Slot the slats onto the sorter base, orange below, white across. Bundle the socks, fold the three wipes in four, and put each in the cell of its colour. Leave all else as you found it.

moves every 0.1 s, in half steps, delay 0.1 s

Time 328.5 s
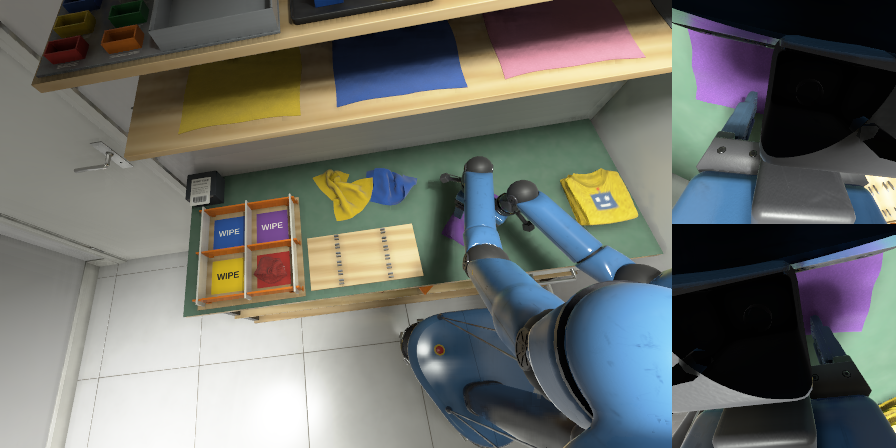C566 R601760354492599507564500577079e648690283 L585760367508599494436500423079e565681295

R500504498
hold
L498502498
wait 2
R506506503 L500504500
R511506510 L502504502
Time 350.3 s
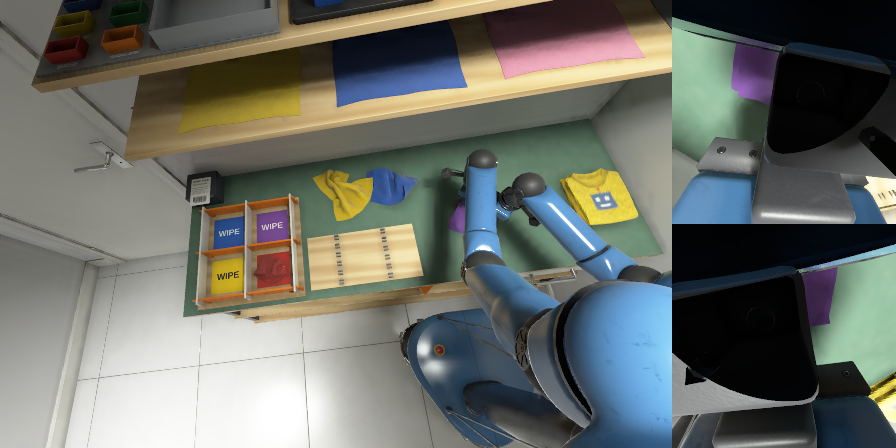C566 R599745354493599508559497581006e647690282 L583745366510599496441502419007e563684290

R476446515507482497500 L467446503507482497500
R469448518509478495500 L459450504507478495500
R463452519509476493500 L455452505509476495500
R461454520509474493500 L451454505509474495500
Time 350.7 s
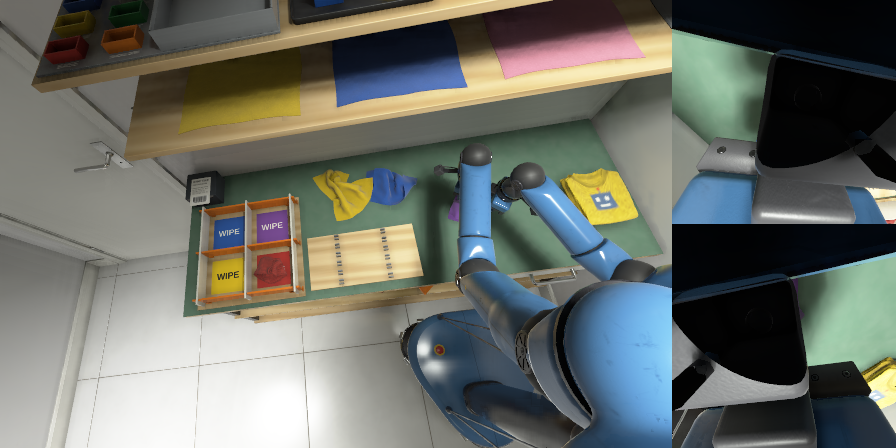C566 R594735357494599513547491588006e642688286 L575735367513599503453508412007e559686286

R460456522511474496500 L451456505509474495500
R462458525511474496500 L452458507511474496500
R462462525510474498500 L456462508510474498500
R466466527510472498500 L460466508510472498500
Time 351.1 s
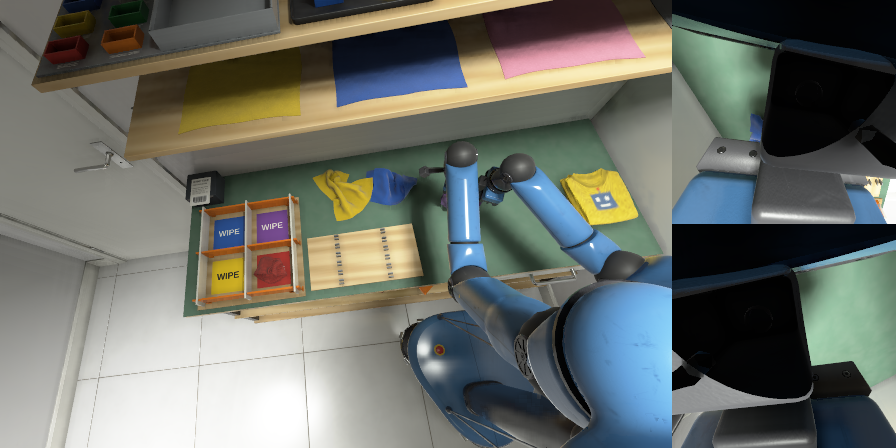C566 R584725363494598520526482595006e636685291 L564724368515598514474518405007e555688283

R466470527510472498500 L462472508510472500500
R466472527510472500500 L465476507510472500500
R467474529512470500500 L464476509510470500500
R470478528510472500500 L469478507510472500500
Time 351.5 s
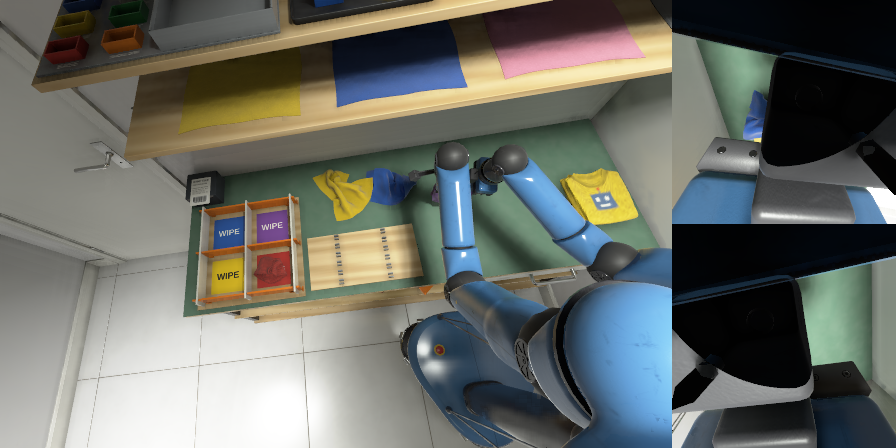C566 R577719369491596526507475597006e632681295 L556719370512596524493525403007e554689280

R474480522508478499500 L473480506508478499500
R481484517506484499500 L479484505506484501500
R486490512506488501500 L485490504504488501500
R493494505 L491496503
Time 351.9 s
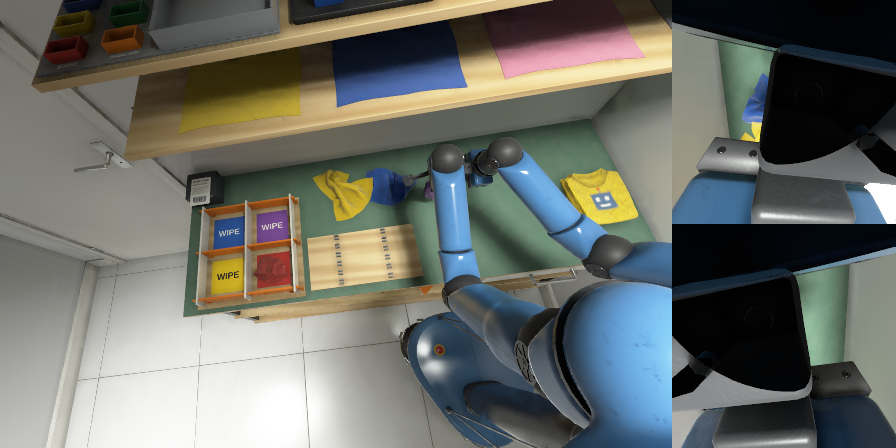C566 R571715374487595530491469595006e630679297 L551715372508595531509530405007e553689279

L498498500502498500500
hold
hold
hold
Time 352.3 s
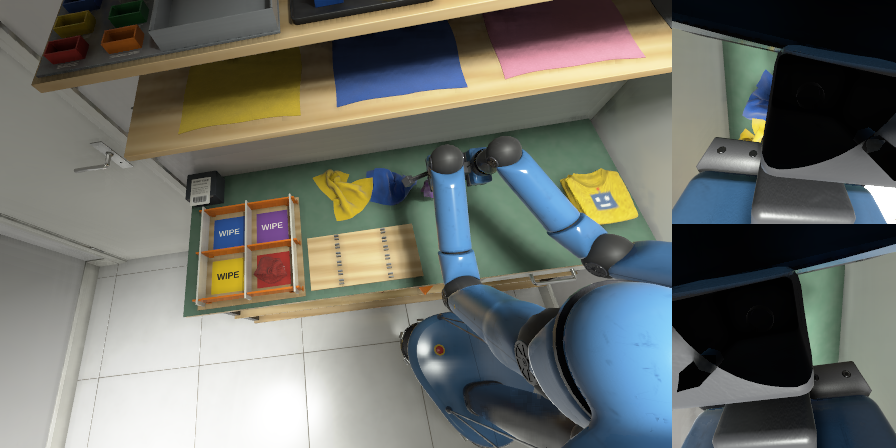C566 R571715374486594530491468594006e630679297 L550715372507594532510531406007e553689279

hold
hold
hold
hold
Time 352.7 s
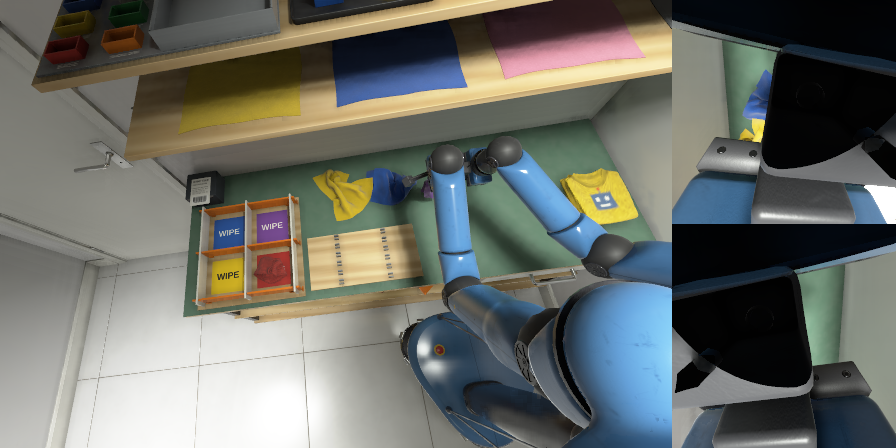C566 R571715374487594530491468594006e630679297 L550715372507595532510531405007e553689279

hold
hold
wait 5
B500502500
B500507500
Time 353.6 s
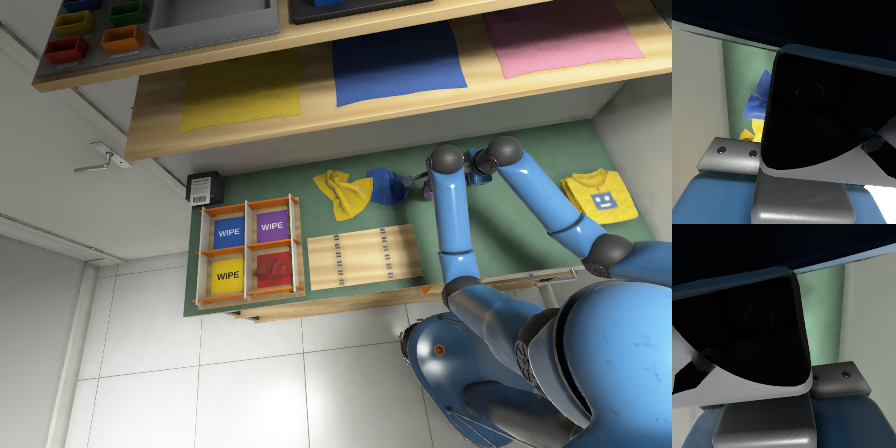C566 R571715374486594530491468594006e629679297 L550715372507595532510531405007e553689279

L498500500 B500513500
B500518500
B500523500
B500528500
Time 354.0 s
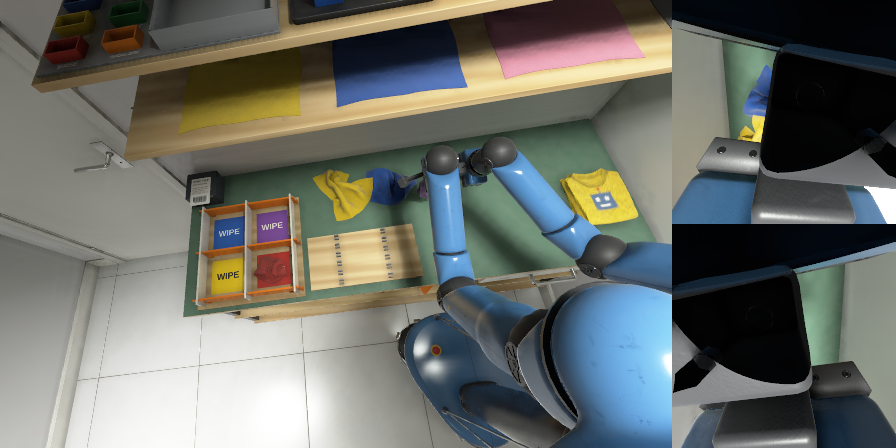C566 R564715373486594530491468594006e622679296 L543715371507595532510531405007e545689278

B500533499
B500537499
B500541500
B500545500
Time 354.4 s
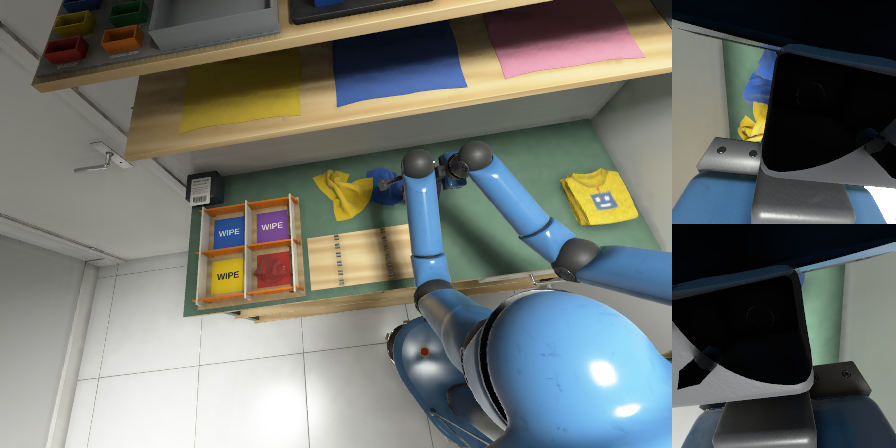C566 R548715371486594530491468594006e606679295 L527715369507595532510531405007e529689277

B500549500
B500552500
B500555499
B500557499
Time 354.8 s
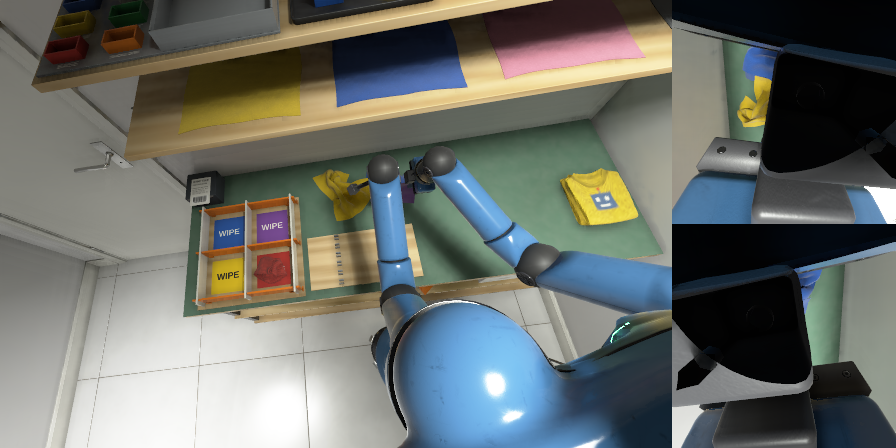C566 R528715369486594530491468594006e583679292 L507715367507595532510531405007e506689274

B500558500
B500559500
B500560499
B500561499
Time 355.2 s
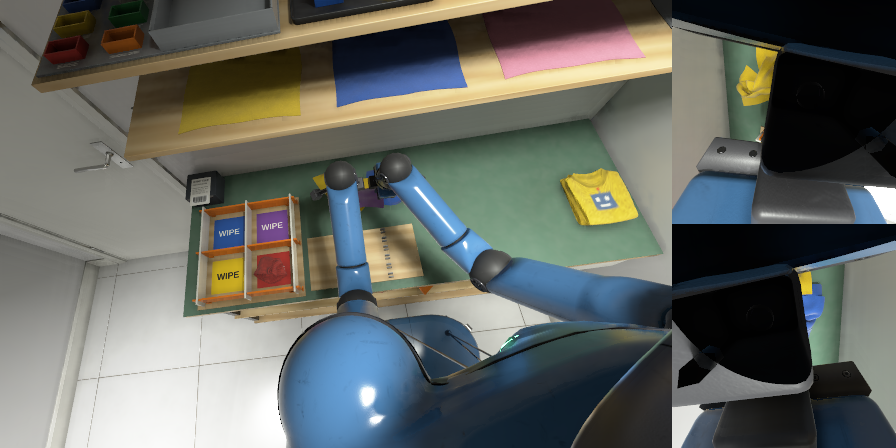C566 R499715366487594530491468594006e557679290 L478715365507595532509531405007e480689272

B500561500
B500560500
B500558499
B500557499
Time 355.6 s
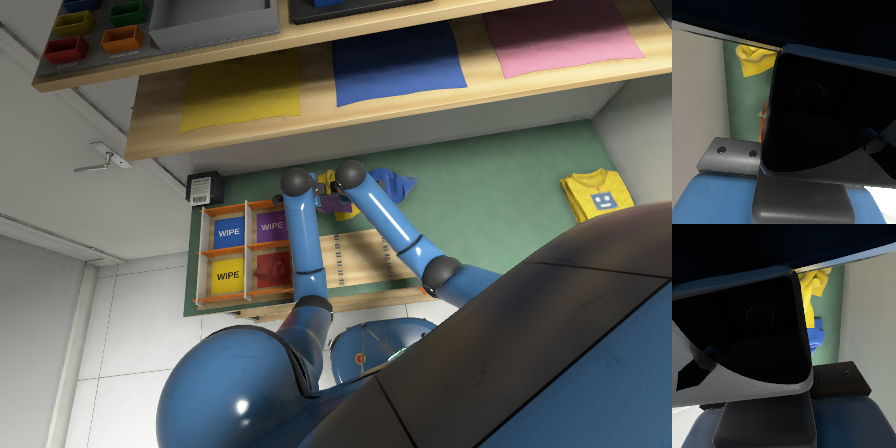C566 R475715364487594530491468594006e530679287 L454715362507595532509531405007e454689269

B500555500
B500552500
B500549499
B500547499
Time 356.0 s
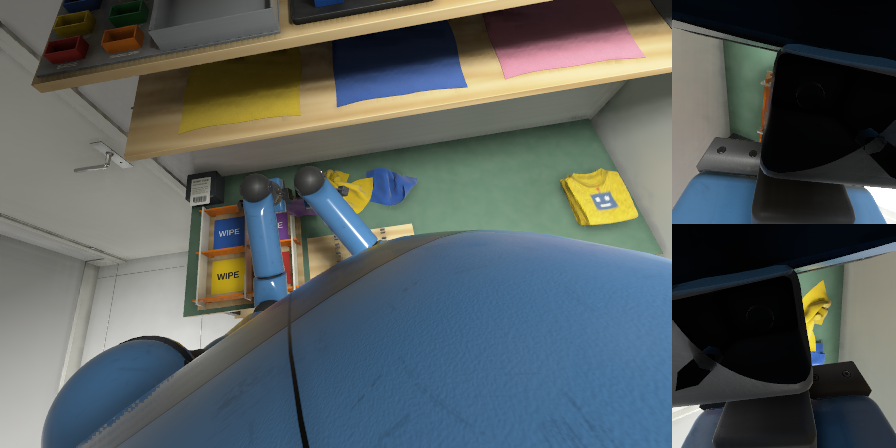C566 R451715362487594530492468594006e507679285 L431715360507595532509531405007e430689267

B500543500
B500538500
B500533500
B500529500
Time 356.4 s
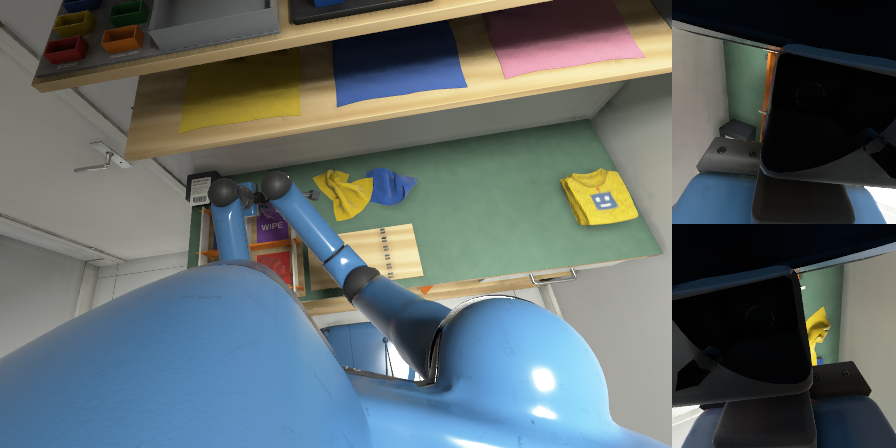C566 R431715360487594530492468595006e490679283 L411715358508594532509531405007e413689265

B500524500
B500519500
B500514500
B500509500
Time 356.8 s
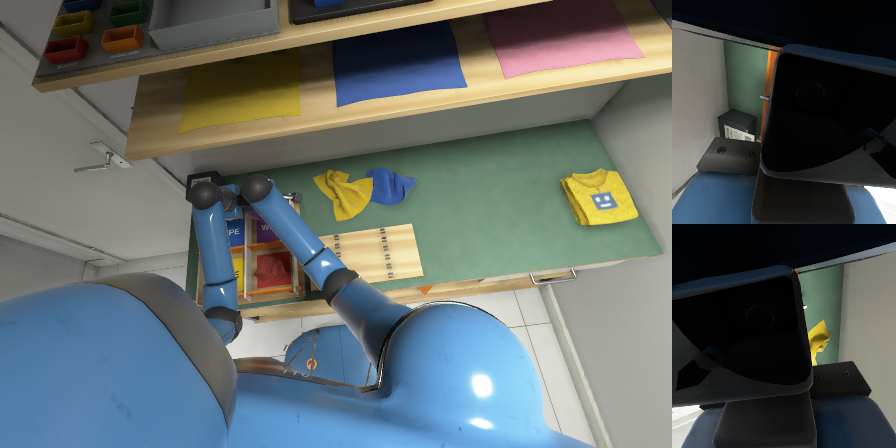C566 R423715359487594530492468594006e481679282 L403715357508594532509531405007e404689265

hold
hold
hold
hold
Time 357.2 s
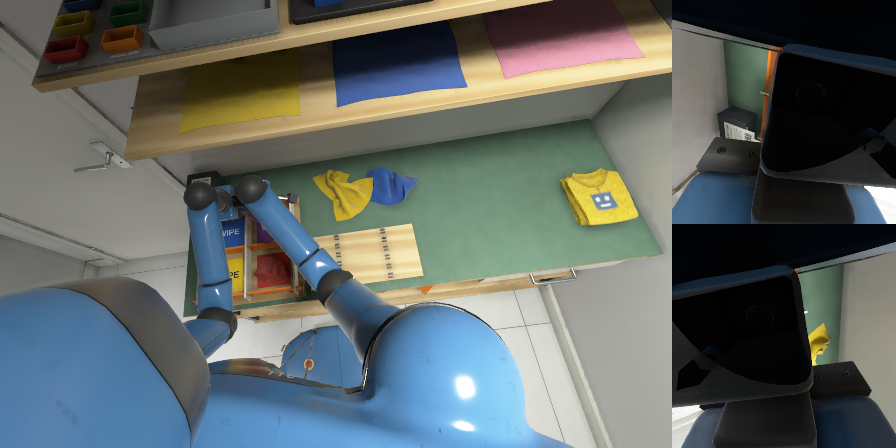C566 R422715359487594530492468595006e480679282 L402715357507595532509531405007e403689265

hold
hold
hold
hold
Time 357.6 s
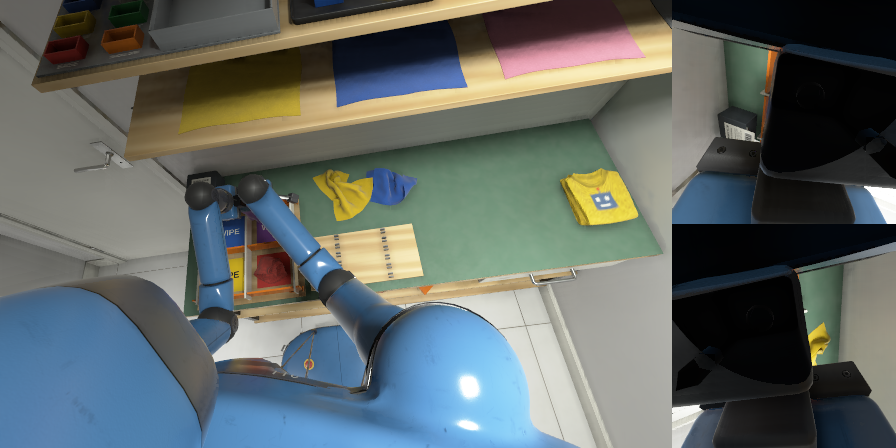C566 R422715359487594530492468594006e480679282 L401715357507595532509531405007e403689265

hold
hold
hold
hold
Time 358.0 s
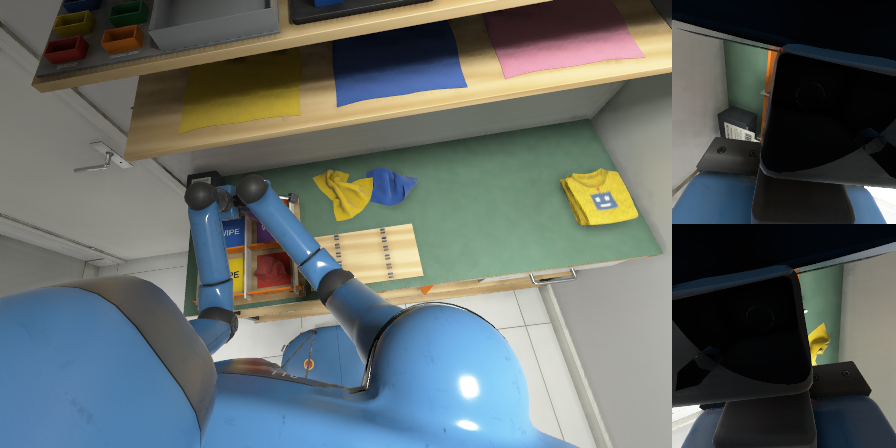C566 R422715359487594530492468594006e480679282 L402715357507595532509531405007e403689265

hold
hold
hold
hold
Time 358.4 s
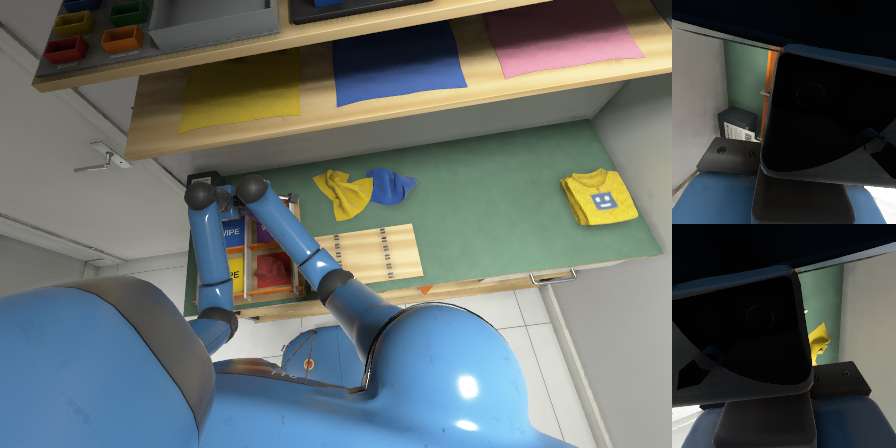C566 R422715359487594530492468595006e480679282 L402715357507595532509531405007e403689265

hold
hold
hold
hold
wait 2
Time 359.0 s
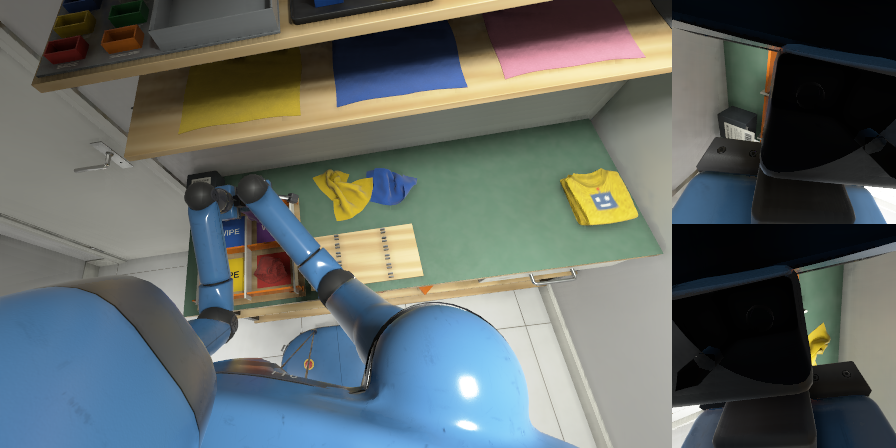C566 R422715359487594530492468595006e480679282 L401715357507595532509531405007e403689265

hold
hold
hold
hold
